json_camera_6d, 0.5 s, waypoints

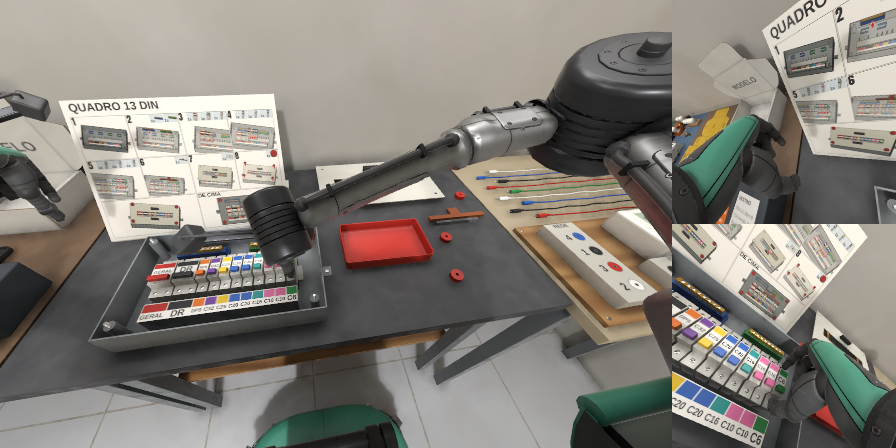R -89 65 435, -1 70 72, -14 -71 69, 32, tips 15 14 124, 16 78 125, 7 44 68, -10 41 60, -22 40 55. L -509 -35 404, -2 70 72, 69 53 -49, 32, tips 15 -14 125, 15 -79 125, 6 -44 74, -10 -40 66, -21 -39 60. Base. Head -9 38. Camera 426, 2 -70 -72
{"right": {"position": [-0.089, 0.065, 0.435], "rotation": [-0.990, 0.097, -0.104, -0.142, -0.710, 0.690], "gripper": 0.032, "thumb": [0.015, 0.014, 0.124], "index": [0.016, 0.078, 0.125], "middle": [0.007, 0.044, 0.068], "ring": [-0.010, 0.041, 0.060], "little": [-0.022, 0.040, 0.055]}, "left": {"position": [-0.509, -0.035, 0.404], "rotation": [0.719, -0.489, 0.494, 0.695, 0.526, -0.490], "gripper": 0.032, "thumb": [0.015, -0.014, 0.125], "index": [0.015, -0.079, 0.125], "middle": [0.006, -0.044, 0.074], "ring": [-0.010, -0.040, 0.066], "little": [-0.021, -0.039, 0.060]}, "base": [0.000, 0.000, 0.000], "head": [-0.155, 0.665]}

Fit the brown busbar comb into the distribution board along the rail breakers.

{"right": {"position": [-0.061, 0.034, 0.422], "rotation": [-0.968, 0.175, -0.178, -0.250, -0.696, 0.673], "gripper": 0.026, "thumb": [0.015, 0.021, 0.124], "index": [0.016, 0.073, 0.125], "middle": [0.007, 0.043, 0.074], "ring": [-0.010, 0.041, 0.065], "little": [-0.021, 0.039, 0.060]}, "left": {"position": [-0.509, -0.035, 0.404], "rotation": [0.719, -0.489, 0.494, 0.695, 0.526, -0.490], "gripper": 0.033, "thumb": [0.015, -0.014, 0.125], "index": [0.015, -0.079, 0.125], "middle": [0.006, -0.044, 0.074], "ring": [-0.010, -0.040, 0.066], "little": [-0.021, -0.039, 0.060]}, "base": [0.000, 0.000, 0.000], "head": [-0.154, 0.664]}
